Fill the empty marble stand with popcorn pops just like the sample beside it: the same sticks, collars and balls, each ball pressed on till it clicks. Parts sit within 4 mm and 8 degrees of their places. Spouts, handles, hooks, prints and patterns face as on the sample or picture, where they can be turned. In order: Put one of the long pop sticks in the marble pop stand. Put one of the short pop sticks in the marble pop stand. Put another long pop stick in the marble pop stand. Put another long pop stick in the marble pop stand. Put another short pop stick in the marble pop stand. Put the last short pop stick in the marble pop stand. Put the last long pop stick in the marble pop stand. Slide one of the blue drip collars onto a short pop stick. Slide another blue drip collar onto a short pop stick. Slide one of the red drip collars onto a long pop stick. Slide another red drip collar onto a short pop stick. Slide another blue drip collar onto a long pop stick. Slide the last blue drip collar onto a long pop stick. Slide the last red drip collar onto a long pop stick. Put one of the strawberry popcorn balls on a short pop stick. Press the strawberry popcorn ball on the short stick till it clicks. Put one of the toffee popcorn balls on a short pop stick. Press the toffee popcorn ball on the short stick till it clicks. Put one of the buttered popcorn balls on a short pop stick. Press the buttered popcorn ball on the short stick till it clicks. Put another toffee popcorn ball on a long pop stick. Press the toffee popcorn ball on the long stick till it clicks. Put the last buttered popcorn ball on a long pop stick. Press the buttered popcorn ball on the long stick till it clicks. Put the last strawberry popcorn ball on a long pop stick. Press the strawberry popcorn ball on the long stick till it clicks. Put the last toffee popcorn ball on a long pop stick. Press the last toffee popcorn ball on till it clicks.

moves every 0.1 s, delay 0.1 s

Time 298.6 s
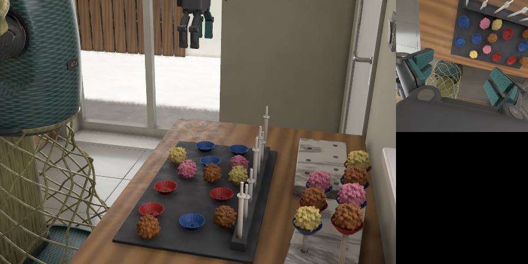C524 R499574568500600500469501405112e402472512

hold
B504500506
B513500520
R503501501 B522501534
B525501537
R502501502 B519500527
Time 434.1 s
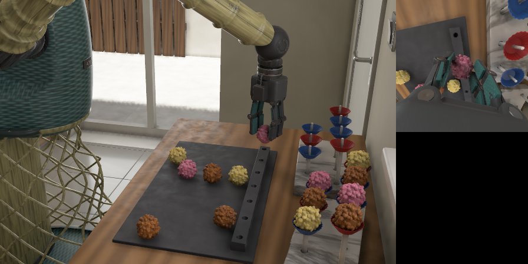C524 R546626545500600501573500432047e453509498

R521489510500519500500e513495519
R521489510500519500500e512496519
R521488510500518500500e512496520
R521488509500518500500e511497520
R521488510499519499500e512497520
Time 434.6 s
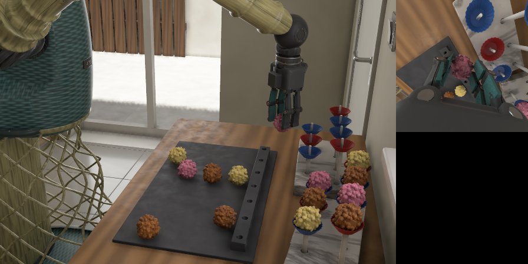C524 R558620550500600501545501411047e460507509

R521489510499518499500e512498520
R521489510500518500500
R521489509500518500500
R522489509500519500500
R522490510500519500500
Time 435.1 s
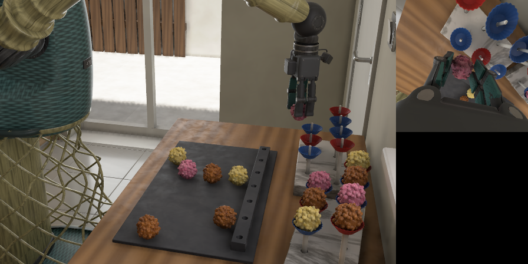C524 R570614555500600501511501401047e466506520

R524491511500517500500
R525492511500514499500
R519497509500509499500
R512502506
R506503503
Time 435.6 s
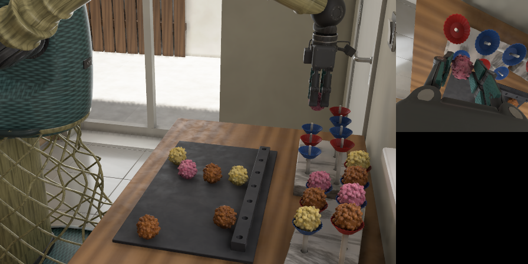C524 R583610561500600501482501402047e474509532

R501501501500500500500
hold
hold
hold
hold
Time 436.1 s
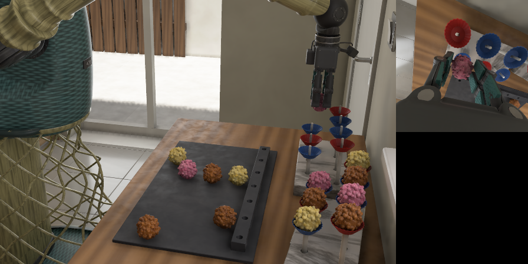C524 R584610562501600501481501402047e475510533

R500500500
R500500500
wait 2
R496505499
R491511499e498501493
R490516499
R492518499
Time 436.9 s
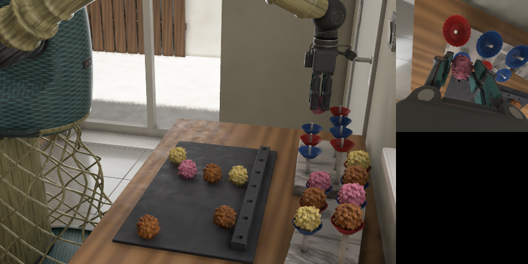C524 R582613561501600501481501402047e474510532

R496517500
R498515500
R499515500
R500514500
R500511500
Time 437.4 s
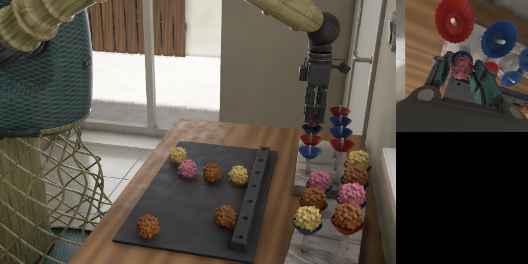C524 R580622561501600501481501402048e475512531

R500508501
R500504501
R500502500500500500510
R500501500500500500508
hold
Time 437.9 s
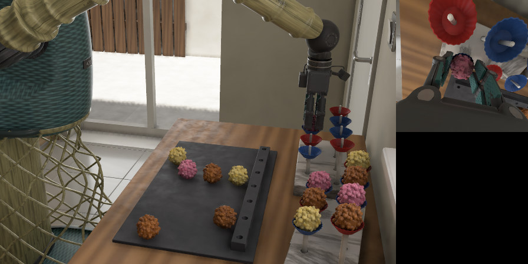C524 R580626561500600501481501402051e477514531

hold
R499498501
R499493501
R500487500e496495497
R500481500e495494497
